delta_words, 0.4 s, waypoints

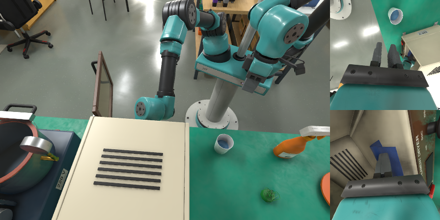R -107 629 219, -28 70 -66, 29 72 63, 0. L 282 431 393, -9 98 -16, -48 -18 -86, 19. Camera 1587, 0 83 56, 100 0 0

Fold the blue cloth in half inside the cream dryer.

R left 2 down 2 near 4 ccw 1 open 1 L right 0
